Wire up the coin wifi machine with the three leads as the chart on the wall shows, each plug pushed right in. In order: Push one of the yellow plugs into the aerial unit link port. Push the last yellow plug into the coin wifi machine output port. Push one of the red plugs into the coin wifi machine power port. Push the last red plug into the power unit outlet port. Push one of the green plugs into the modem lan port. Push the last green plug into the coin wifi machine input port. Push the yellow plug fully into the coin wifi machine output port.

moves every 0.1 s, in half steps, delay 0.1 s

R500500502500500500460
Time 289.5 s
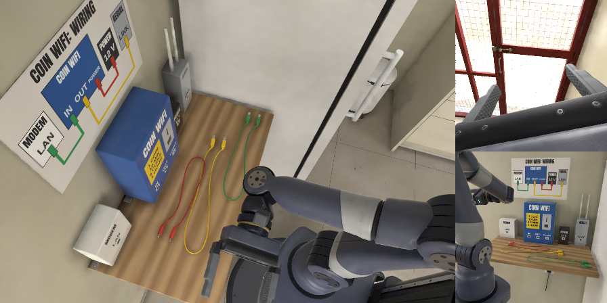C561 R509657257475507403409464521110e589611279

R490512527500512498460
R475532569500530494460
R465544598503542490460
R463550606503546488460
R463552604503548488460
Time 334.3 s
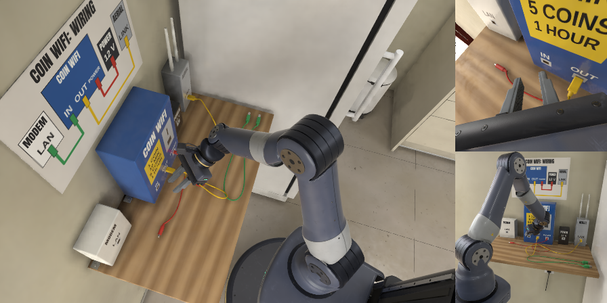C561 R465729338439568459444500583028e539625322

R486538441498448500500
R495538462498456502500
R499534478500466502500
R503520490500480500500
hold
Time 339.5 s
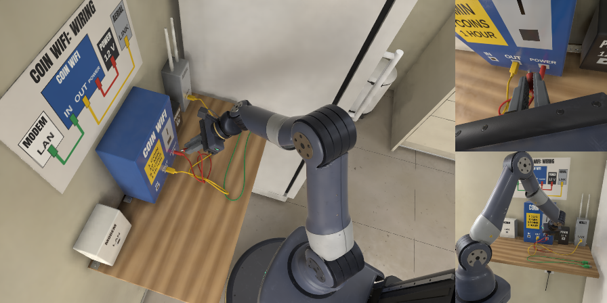C561 R477723379425566491488500599011e550625330

R511526609500538500500
R499534598500538500500
R486538583500538500500
R476540559500534500500
R474534532500526500500
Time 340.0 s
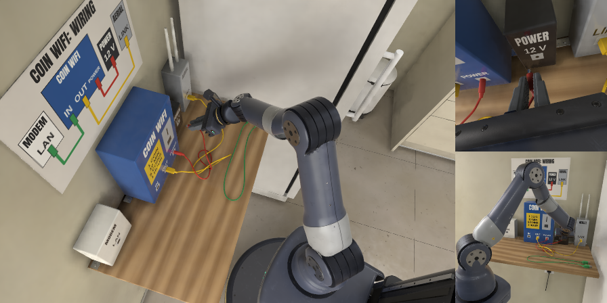C561 R475733403427566516522501597011e546633340

R483518513502516498500
R494504504
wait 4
R500498498
hold
R500498498
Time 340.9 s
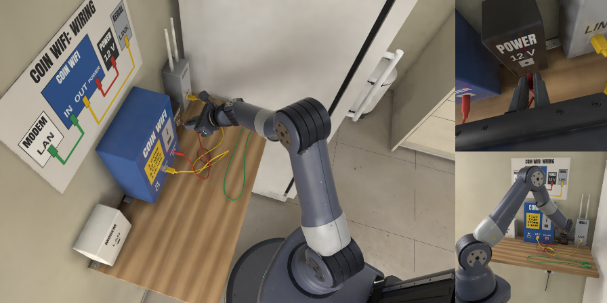C561 R473735405429567522529500596011e544635341

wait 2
R500498500
R496496500500498502500
R492496499
R490496501
R490498503
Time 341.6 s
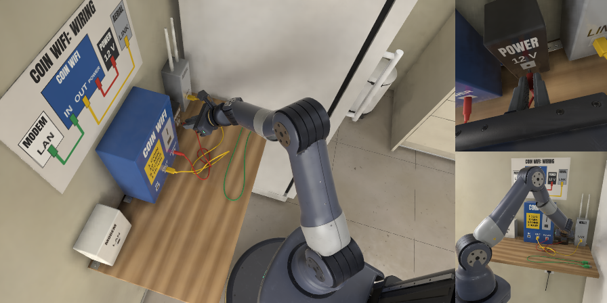C561 R471735405428566521528500596011e543635341

R492498503
R492498501
R490498501
R488498503
R488498503
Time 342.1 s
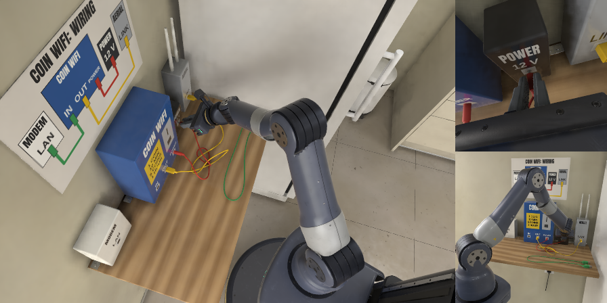C561 R469735406429567521528500596011e542636341

R486498503
R484498503
R484498505
R486498503
R484498505
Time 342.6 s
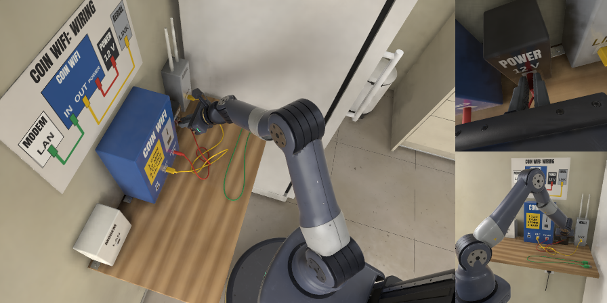C561 R467735407429567521529500596011e541637342

R480498505500500502500
R478498507
R476498506
R476498506502500502500
R476498506
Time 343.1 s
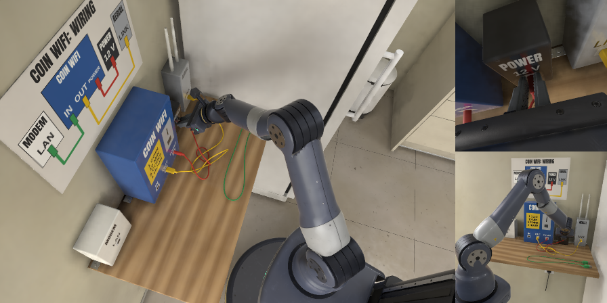C561 R466735407430568521529501596011e540637342

R498502500500500500500
hold
hold
hold
hold
R498502498
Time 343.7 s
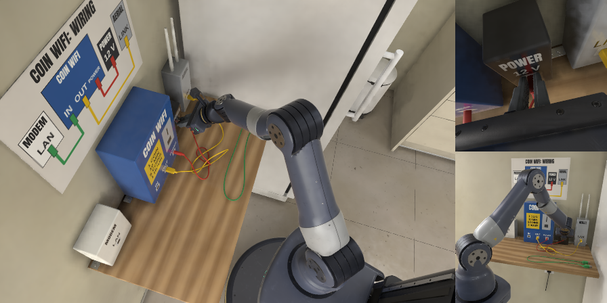C561 R466735407430568521529501596011e540637342

R502502498
hold
hold
R502502498500500500514
R502502498500500500507
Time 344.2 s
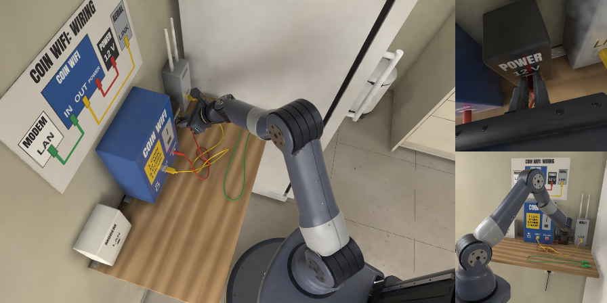C561 R466735407430568521529501596013e540637342

R502500498
hold
R506490498
R510476497
R518470495500506498500
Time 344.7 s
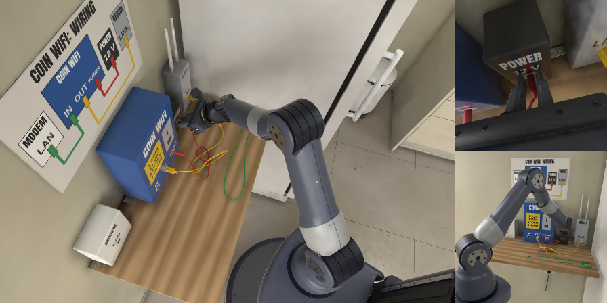C561 R467733407430568521529501596018e542636341

R528472496502520498500
R542474497504532498500
R560476498506544494500
R574480501507550492500
R582484501509550493500
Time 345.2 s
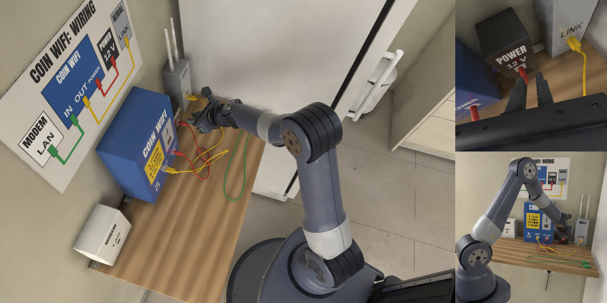C561 R481726407443569544558495582018e547626330

R588492504511552493500
R592500504511552493500
R594508504511550493500
R594514504511552491500
R588520504511552491500
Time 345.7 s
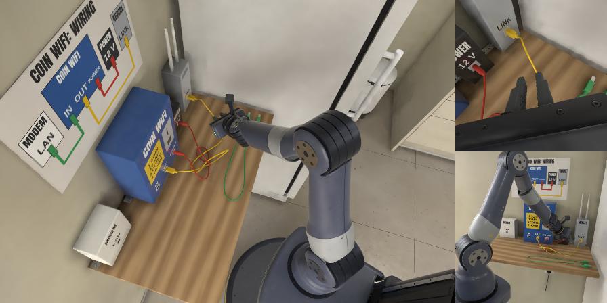C561 R505726408476566571588483545018e550621322

R582528501511552489500
R572532503511550489500
R560536504511552491500
R546538501509548493500
R530536500507540492500
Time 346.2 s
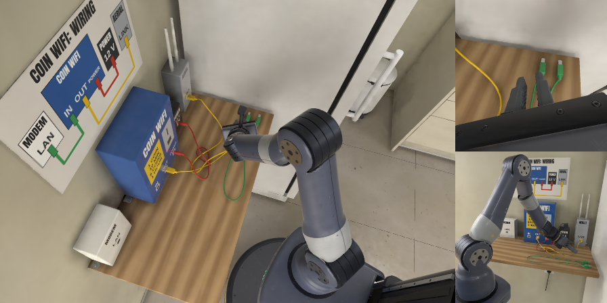C561 R523735409517559579596473499018e541627328

R516526499504528494500
R506512498
R502502498502504498500
hold
R500500500500500500500
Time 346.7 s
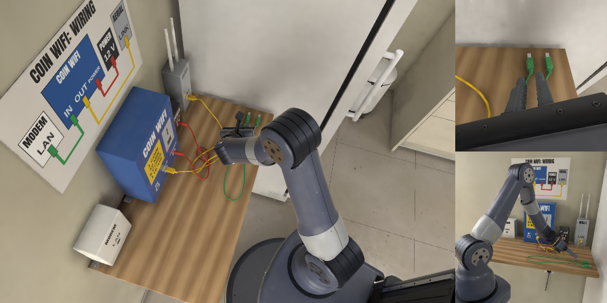C561 R525738409529556578595470486018e536631331

hold
R502500504500500498500
R502504524499504490500
R505510548495508480500
R506514559494510474500
R504514556496510476500
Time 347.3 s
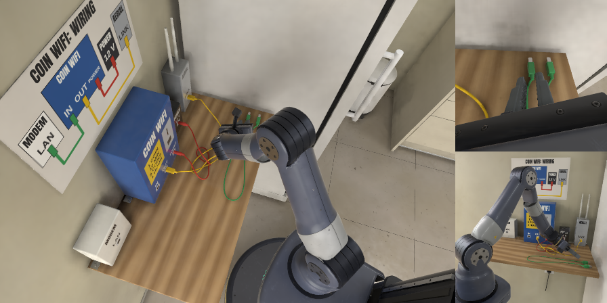C561 R525740416538554575590460484018e532638337

R504518536497506486500
R503520514
R508512503
R512508497502500504500
R516508495501500510500
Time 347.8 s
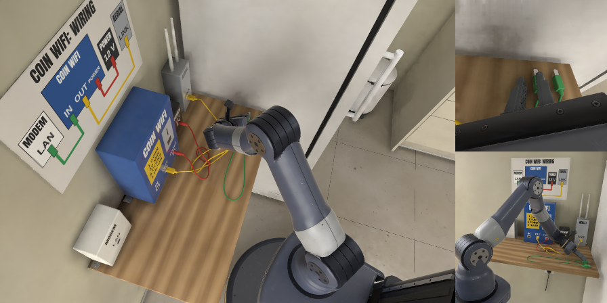C561 R526743423545551573585452481018e530643341

R520508495503500518500
R520510495504500526500
R516512497504500530500
R510508499502500534500
R510500499502500536500
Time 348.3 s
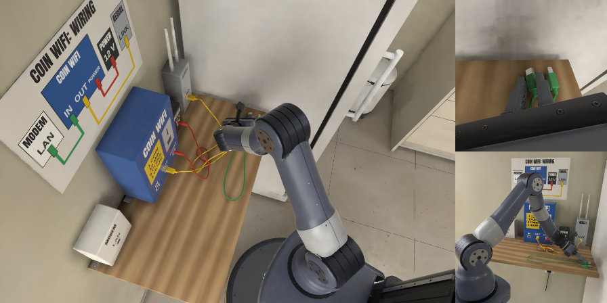C561 R530744422535556575593470479018e537638341

R508498499502500536500
R506496498502500534500
R504496498501500520500
hold
hold
